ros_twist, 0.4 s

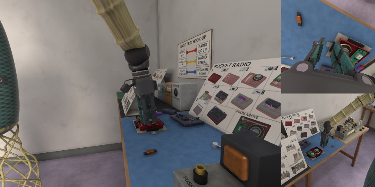R 724 66 74, 13 4 -99, -39 92 -1, 30. Camera 755 -439 239, -11 98 -15, 99 10 -5

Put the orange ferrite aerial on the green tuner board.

twist: {linear: {x: 0.044, y: -0.227, z: -0.025}, angular: {x: -0.07, y: 0.23, z: 0.20}}
gripper: {position: 0.030}
